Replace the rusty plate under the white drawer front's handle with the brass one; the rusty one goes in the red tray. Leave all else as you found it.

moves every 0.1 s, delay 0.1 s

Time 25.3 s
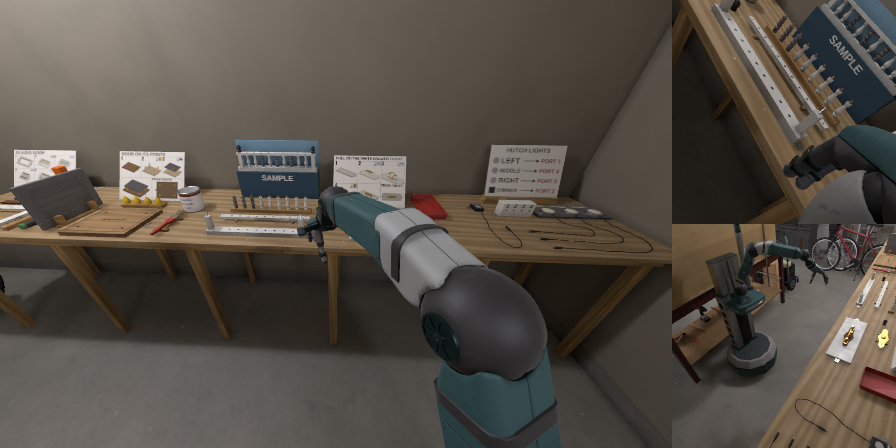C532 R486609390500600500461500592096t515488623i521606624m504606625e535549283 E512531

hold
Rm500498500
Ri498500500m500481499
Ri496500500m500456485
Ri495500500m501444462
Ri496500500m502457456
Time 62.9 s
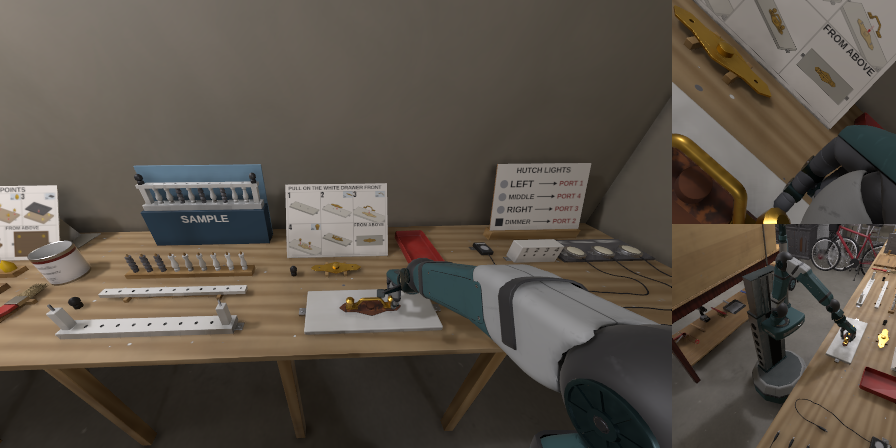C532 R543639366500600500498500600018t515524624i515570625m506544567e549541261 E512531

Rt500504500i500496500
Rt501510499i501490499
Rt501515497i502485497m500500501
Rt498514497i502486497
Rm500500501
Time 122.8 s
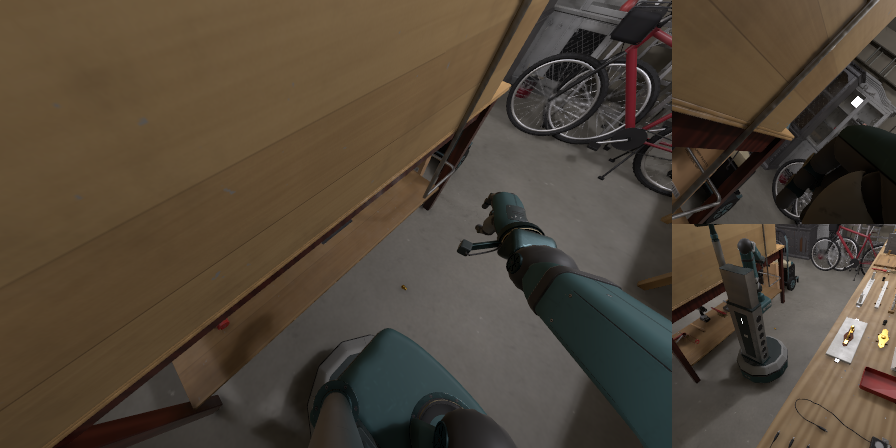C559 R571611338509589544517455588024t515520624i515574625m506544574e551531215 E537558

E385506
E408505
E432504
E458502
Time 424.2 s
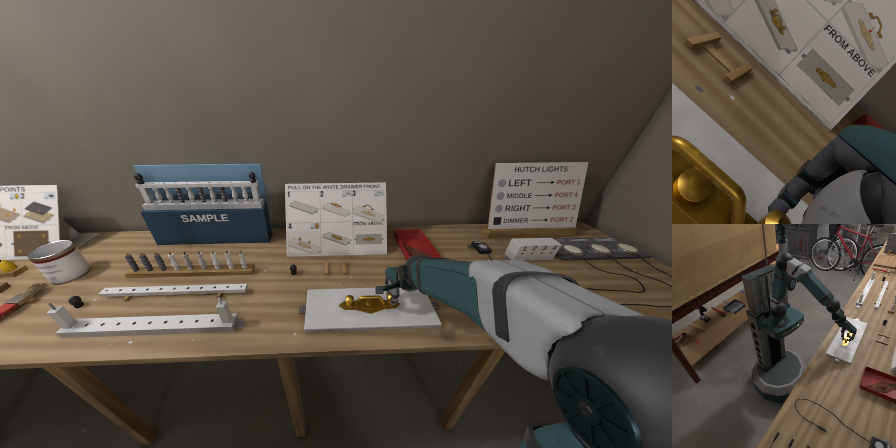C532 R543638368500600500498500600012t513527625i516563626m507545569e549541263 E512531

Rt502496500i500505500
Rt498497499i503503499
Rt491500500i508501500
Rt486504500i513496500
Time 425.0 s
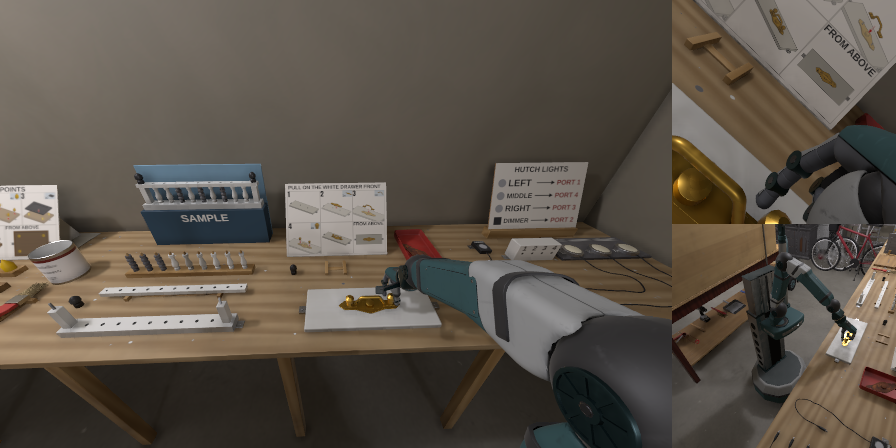C532 R543638368500600500498500600008t499530624i531560626m507545569e549541263 E512531

Rt510512499i493488497
Rt511508500i495493498
Ri495493498
Rt511507499i495494497
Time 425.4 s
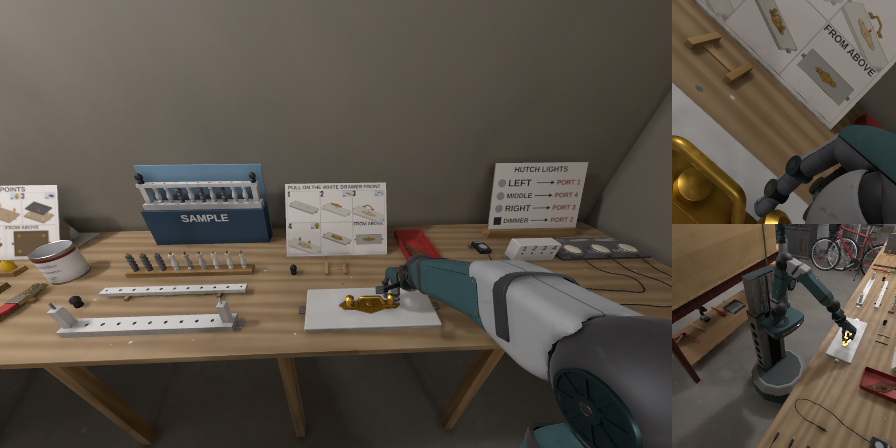C532 R543638368500600500498500600004t502532625i527556626m507545569e549541263 E512531

Rt511508498i494493497
Rt512509497i494493496
Rt513510497i494492496
Rt512511497i495491497
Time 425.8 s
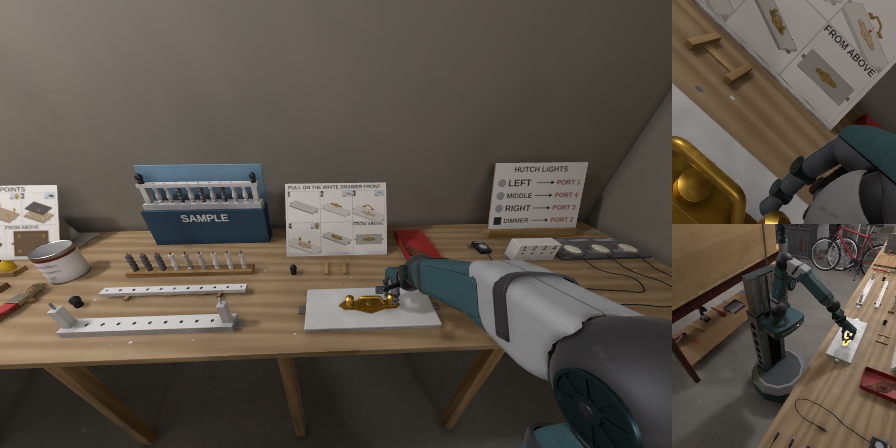C532 R543638368500600500498500600009t506529625i522560626m507545569e549541263 E512531

Rt511512497i496490497
Ri497489497
Rt503499500i497502500
Rt502496500i499505500
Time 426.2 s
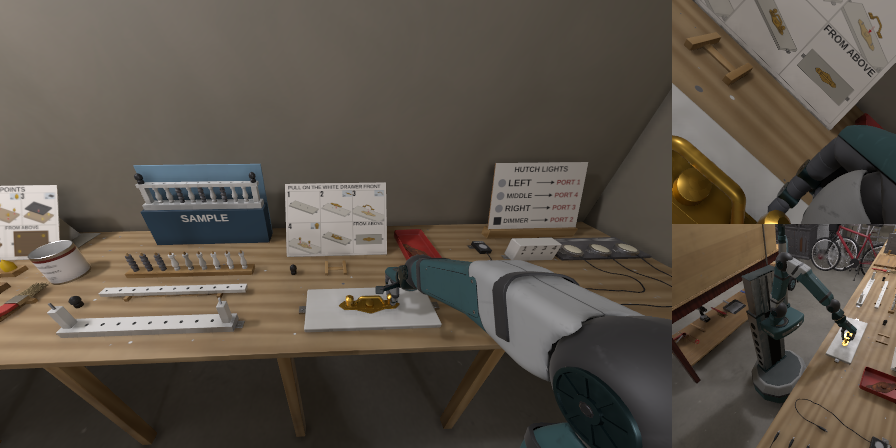C532 R543638368500600500498500600012t514527625i516563626m507545569e549541263 E512531

Rt500496499i501505499
Rt495498499i506502499
Rt488502500i511498500
Rt485506500i514494500
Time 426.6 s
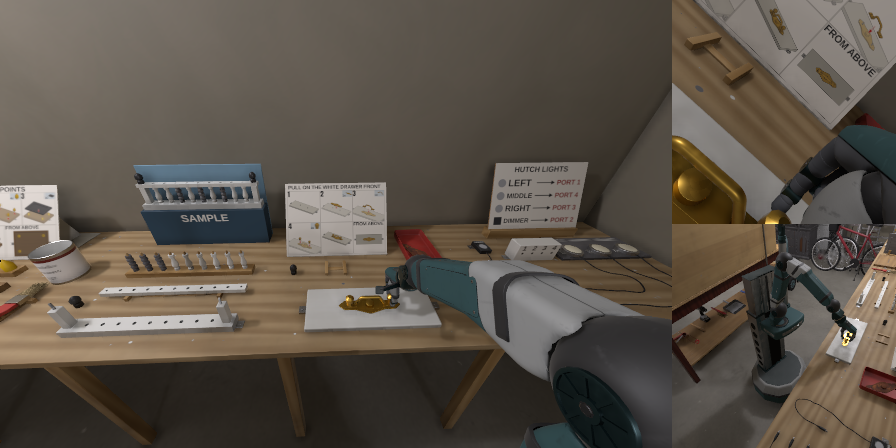C532 R543638368500600500498500600018t512524624i519567625m507545569e549541263 E512531

Rt489508500i511493500
Rt497509499i504492499
Rt505511499i496489498
Rt509512499i493487497
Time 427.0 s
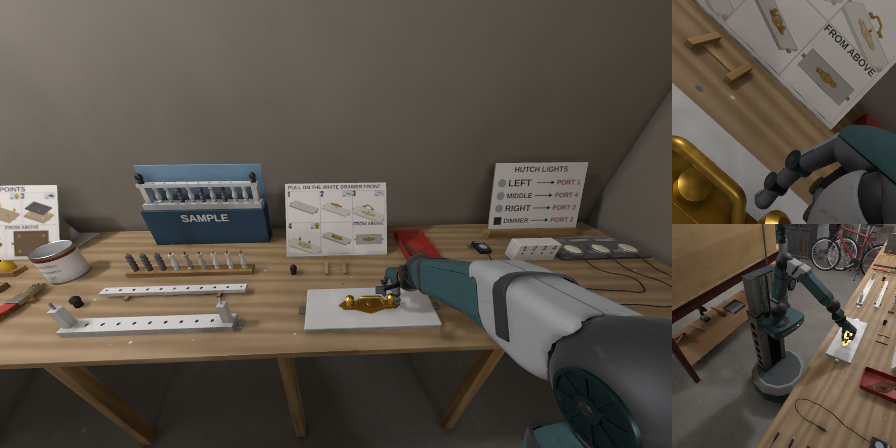C532 R543638368500600500498500600006t500531624i531559625m507545569e549541263 E512531

Rt510508500i494492498
Rt510508500
Rt511508499i495494497
Rt512508498i495493497
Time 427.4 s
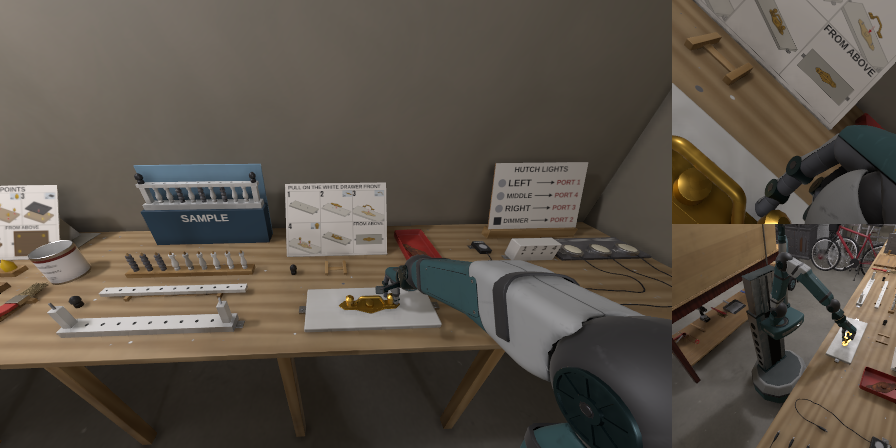C532 R543638368500600500498500600005t502531625i527557626m507545569e549541263 E512531

Rt512509497i494493496
Rt512509497i494492496
Rt512511497i494492497
Rt511512497i495491497
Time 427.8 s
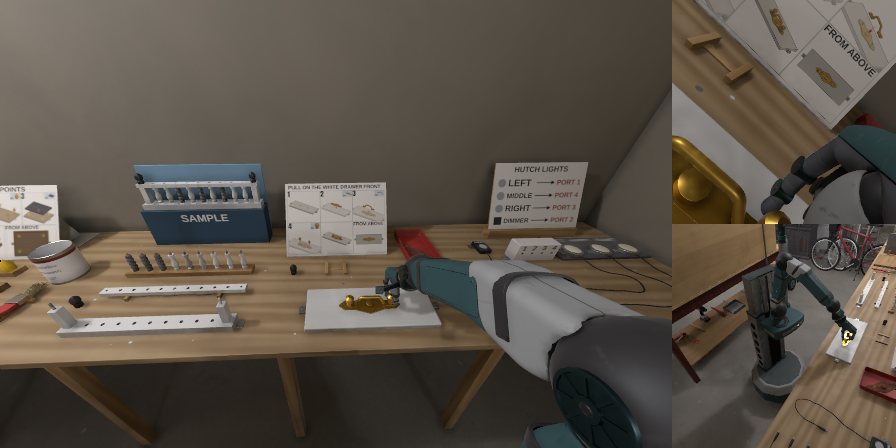C532 R543638368500600500498500600010t508528624i521561626m507545569e549541263 E512531

Rt510513497
Rt505511497i499490497
Rt503504498i499496498
Rt502497500i499504500
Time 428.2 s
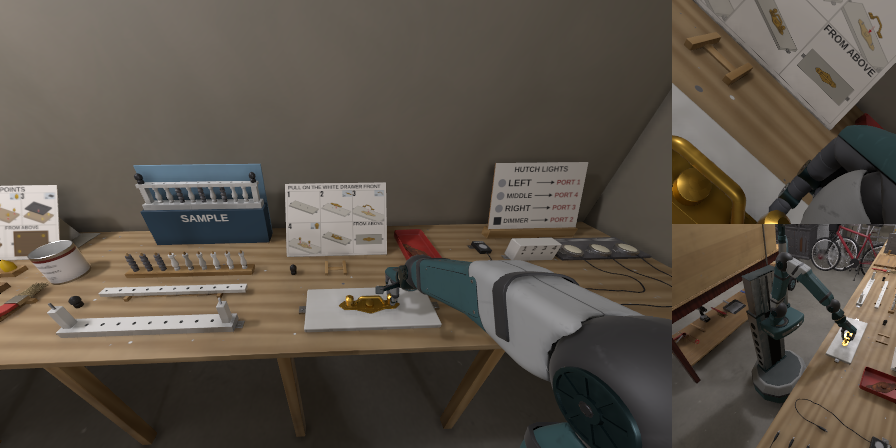C532 R543638368500600500498500600012t513527625i516562626m507545569e549541263 E512531

Rt502496500i499505500
hold
hold
hold
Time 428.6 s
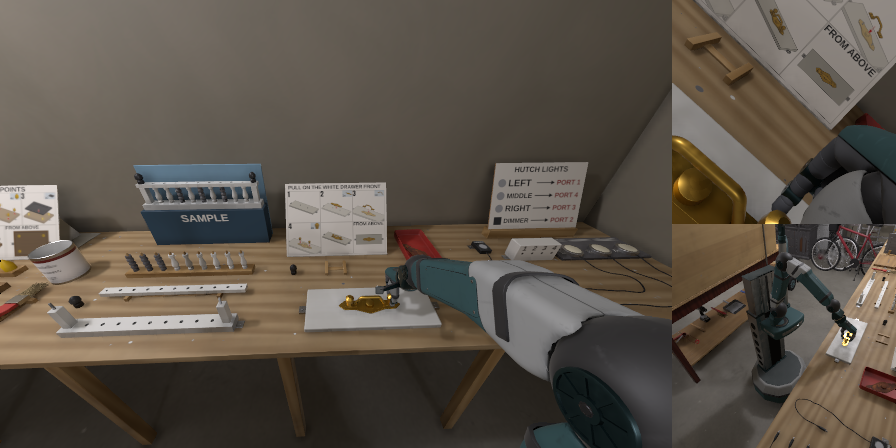C532 R543638368500600500498500600018t515523625i515567626m507545569e549541263 E512531

hold
Rt500501500m500500501
Ri500502500m499500502
hold
Rt500506500i500493500m500498505
Ri500493500
Rt500506500i500492500m500499503
Rt500502499i501496499
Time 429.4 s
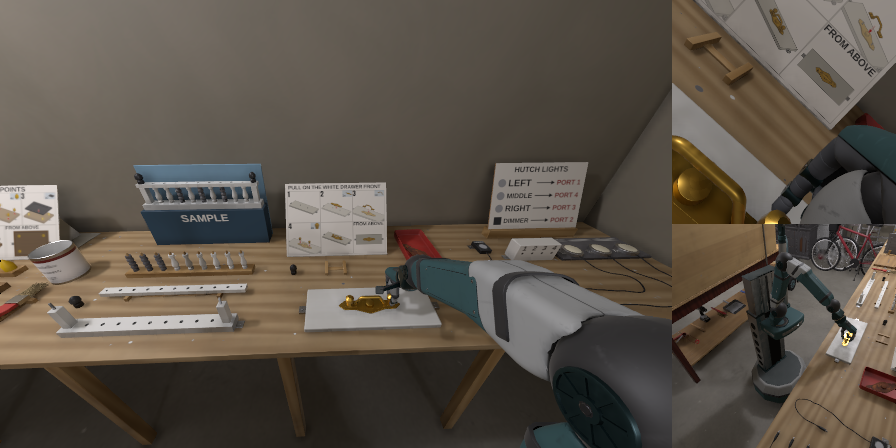C532 R543638368500600500498500600012t515526625i515564626m507543574e549541263 E512531

Rt500506499i501492498m500500499
Rt501510497i502489496m500500497
Rt501512497i502487496
Rt501512497i502488496m500500497
Rm500500497
Rm500500497
Rm500500497
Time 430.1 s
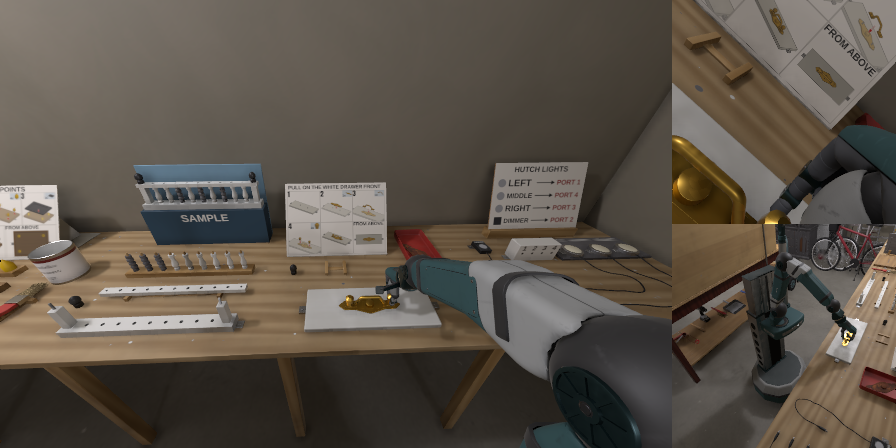C532 R543639368500600500498500600011t515527624i515563626m507544569e549541263 E512531

hold
Rm500500497
hold
hold
Rm500500497
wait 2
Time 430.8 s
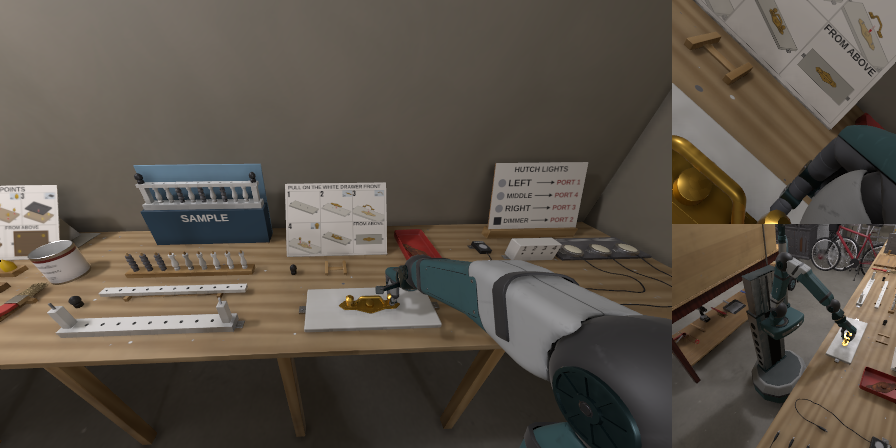C532 R543639368500600500498500600011t515527624i515563626m507544564e549541263 E512531

Rm500501498
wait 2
Rt501505499i501495499m500499502
Rt500496500i500504500m500499503
Rt498495500i501505500m500499504
Rt493497500i507503500m500500503
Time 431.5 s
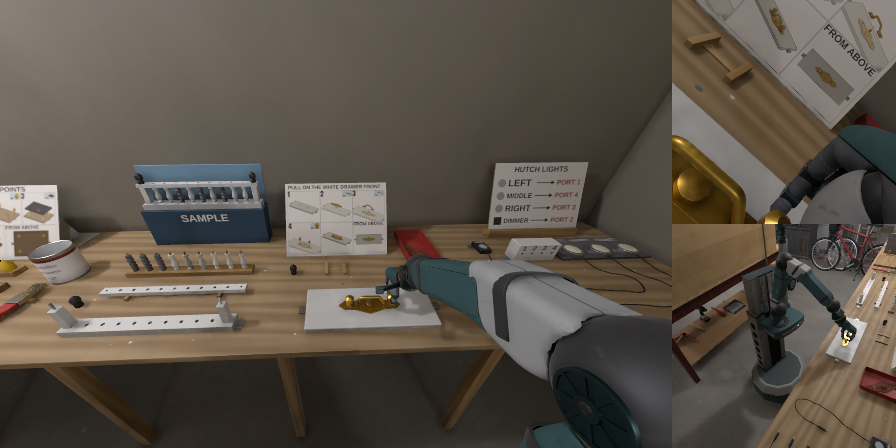C532 R543638368500600500498500600015t515524625i516566626m507544565e549541263 E512531

Rt487502500i512498500m500500503
Rt485506500i514494500
Rt490508500i510492500m500500502
Rt498509500i503491499
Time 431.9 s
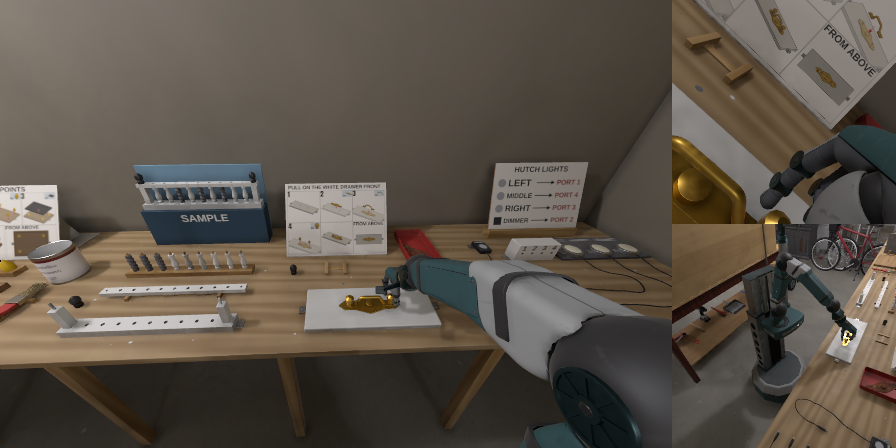C532 R543638368500600500498500600010t500528625i530562626m507544568e549541263 E512531

Rt506512499i496489497
Rt509512499i492488497m500500501
Rt510508500i494492498
Rt510507500i495493498
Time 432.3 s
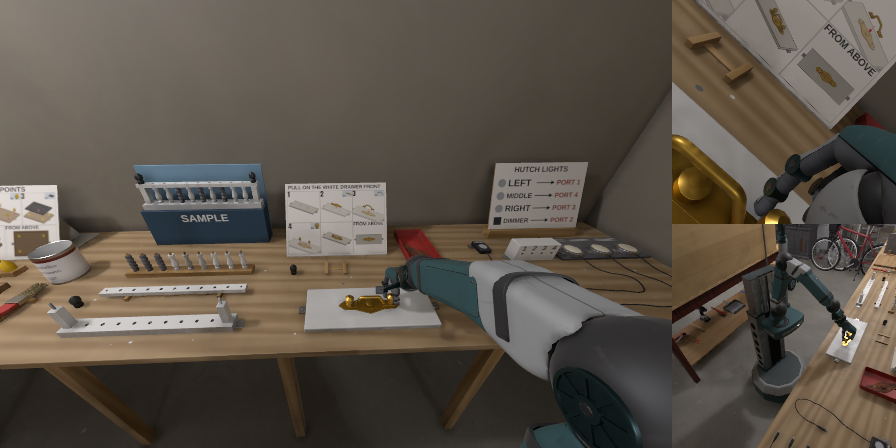C532 R543638368500600500498500600003t502532625i527556626m507544569e549541263 E512531

Rt511508499i495493497
Rt511508498i494493497
Rt512509497i494493496m500500501
Rt513510497i494492496
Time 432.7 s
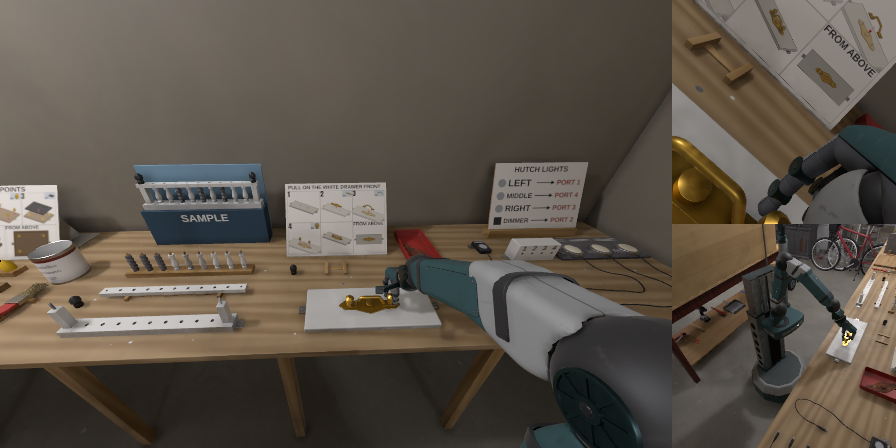C532 R543638368500600500498500600008t506529625i523559626m507544570e549541263 E512531

Rt512511497i494491496
Rt511512497
Rt510513497
Rt505500499i498502500
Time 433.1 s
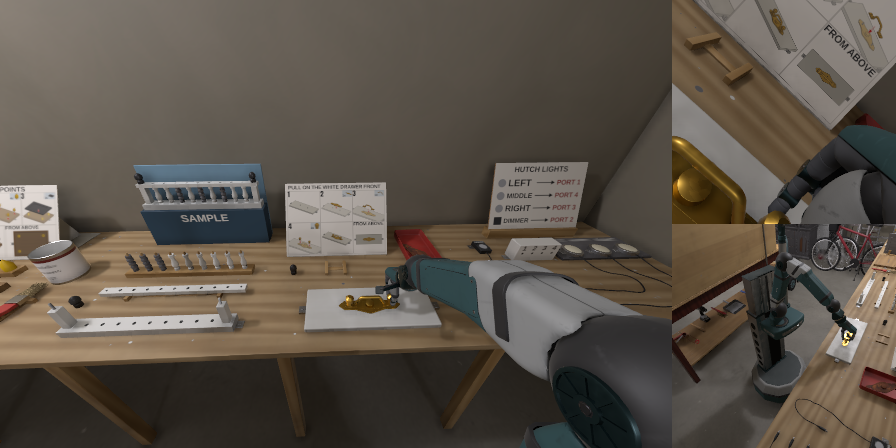C532 R543638368500600500498500600011t514527625i516562626m507544570e549541263 E512531

Rt503496499i498505500
hold
Rt496497500i503503500
Rt488500500i510499500
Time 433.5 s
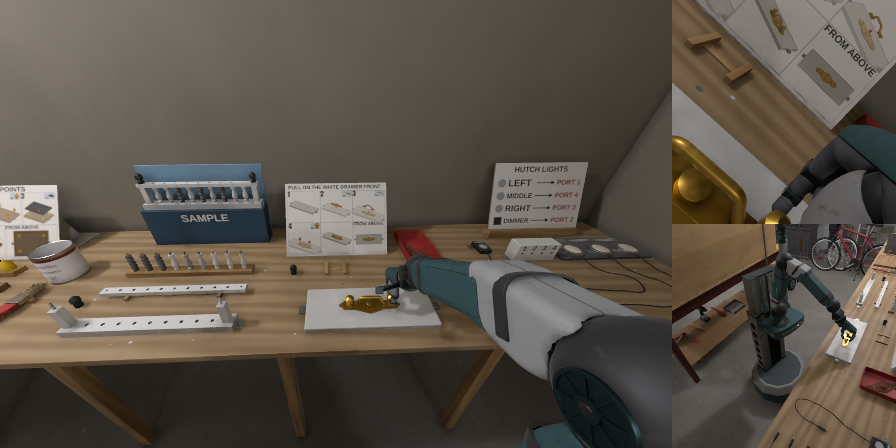C532 R543638368500600500498500600017t516523624i515567626m507544570e549541263 E512531

Rt484505500i515495500
Rt485508500i514493500
Rt494509500i507492499
Rt502511500i498490498
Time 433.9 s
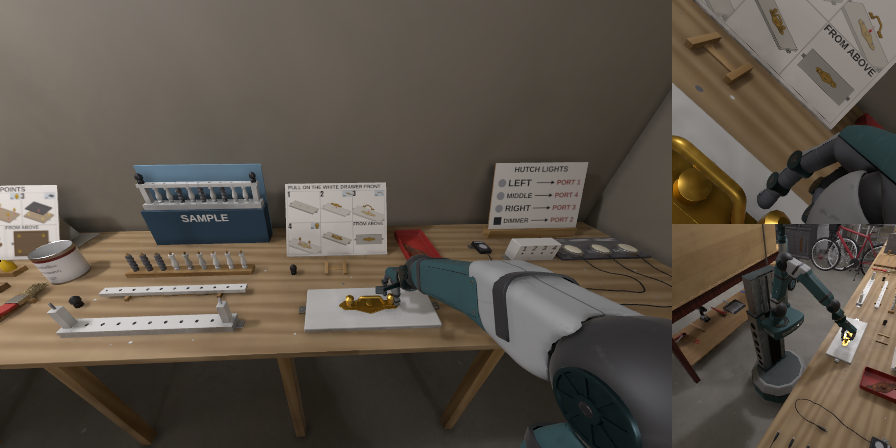C532 R543638368500600500498500600008t499529625i531560626m507544570e549541263 E512531

Rt509512499i493487497
Rt511509500
Ri495493498
Rt511507499i495493497
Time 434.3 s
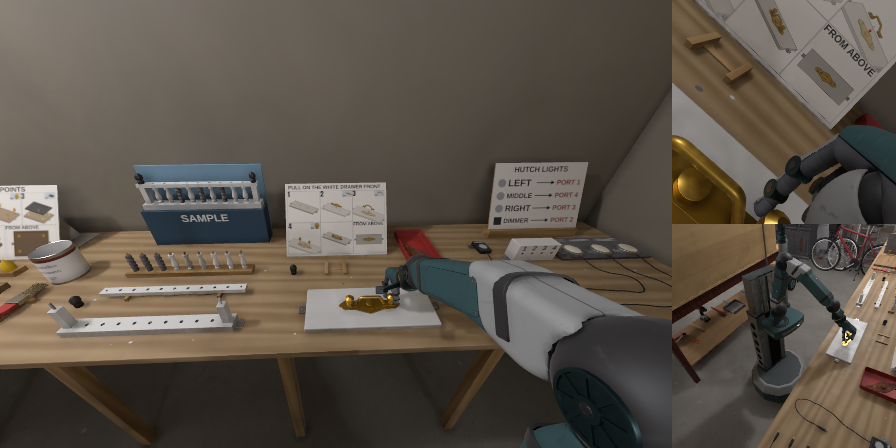C532 R543638368500600500498500600003t502532625i528556626m507544570e549541263 E512531

Rt511508498i494494496
Rt512508497i493493496
Rt513509497i493493496
Rt513510497i494492497
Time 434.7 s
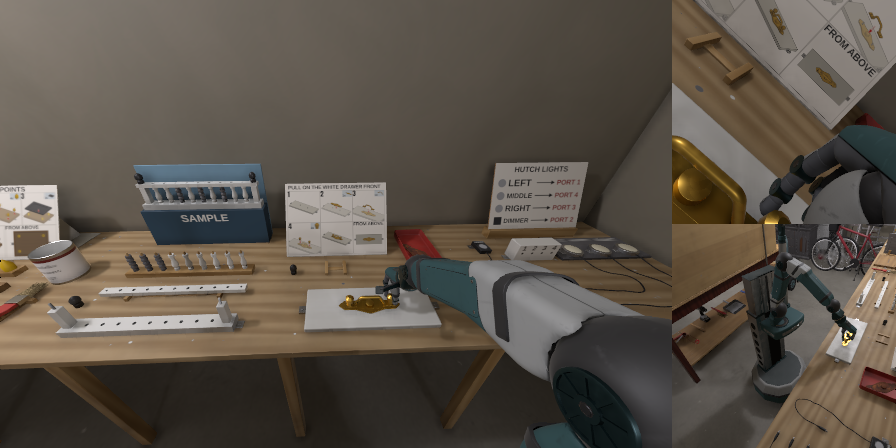C532 R543638368500600500498500600009t507528625i522560626m507544570e549541263 E512531

Rt511512497i495490497
Rt510513497
Rt505500500i497501500
Rt503498500i499503500
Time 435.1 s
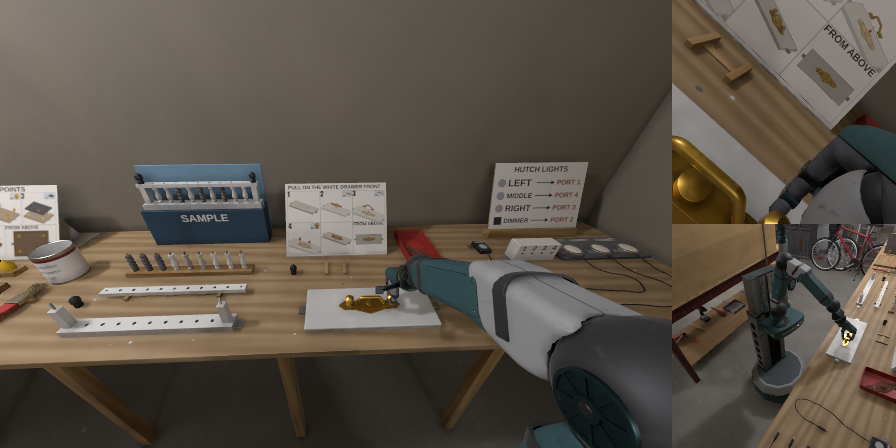C532 R543638368500600500498500600011t515527625i515563626m507544570e549541263 E512531

Rt502496500i499505500
Rt498496499i501503499
Rt491498500i507501500
Rt485503500i513497500
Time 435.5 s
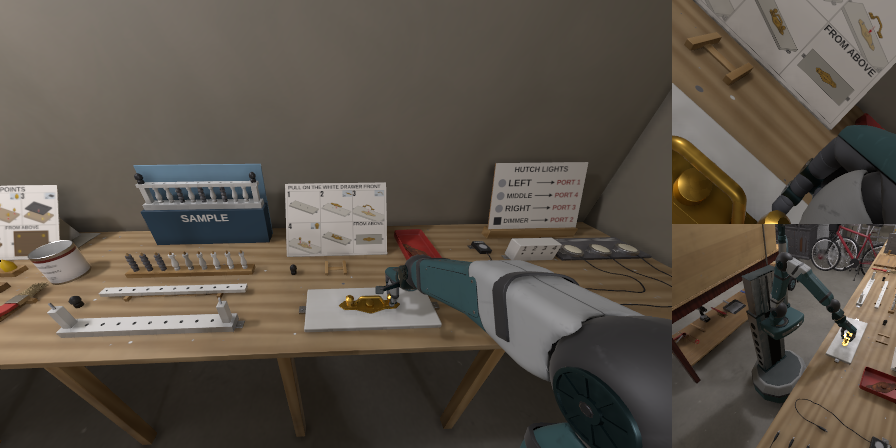C532 R543638368500600500498500600017t514523625i517567626m507544570e549541263 E512531

Rt484507500i515493500
Rt490509500i510492500
Rt499510500i501491499
Rt507512499i495489497
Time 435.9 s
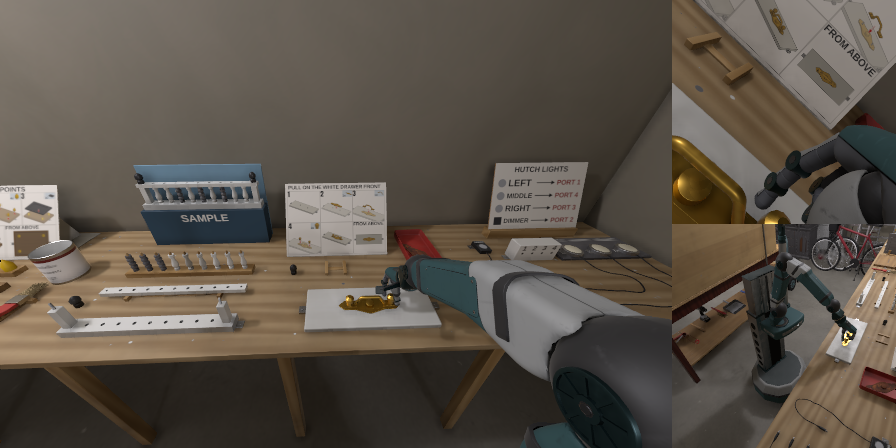C532 R543638368500600500498500600006t499531625i531559626m507544570e549541263 E512531

Rt510512498i493488496
Rt511508499i495492498
Ri495493498
Rt511507499i494493497
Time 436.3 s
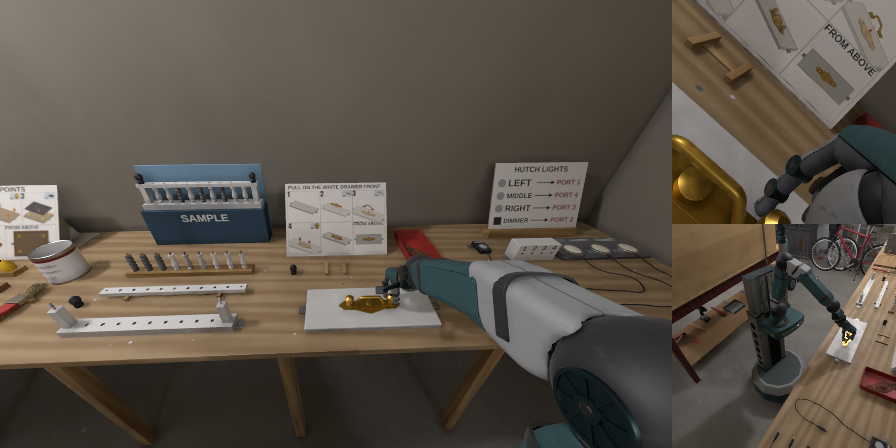C532 R543638368500600500498500600004t502531625i527556626m507544570e549541263 E512531

Rt512508498i494493496
Rt513509497i494493496
Rt513510497i494492496
Rt512511497i494491497
